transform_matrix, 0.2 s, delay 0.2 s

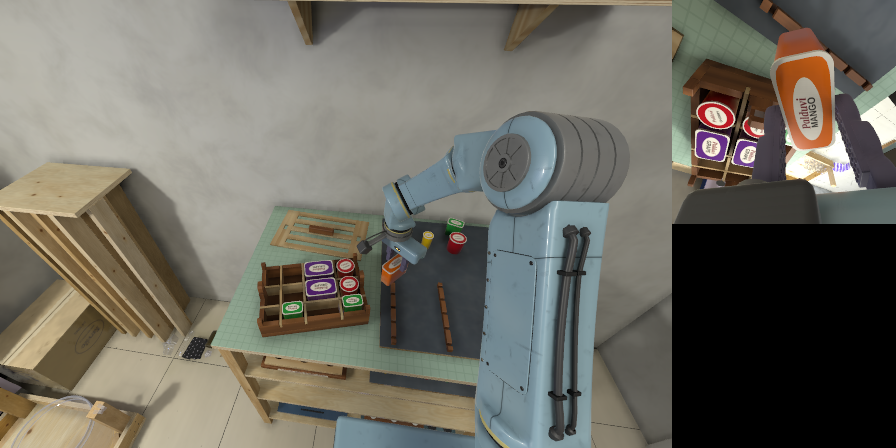R 527 118 170, 0 0 -100, -66 -75 0, 34. Camera 22 195 739, 73 10 -68, 13 -99 0
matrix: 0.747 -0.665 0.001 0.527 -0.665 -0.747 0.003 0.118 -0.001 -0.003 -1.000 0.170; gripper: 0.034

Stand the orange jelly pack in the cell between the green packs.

matrix: 0.512 -0.859 -0.006 0.479 -0.859 -0.512 0.000 0.209 -0.003 0.005 -1.000 0.187; gripper: 0.031
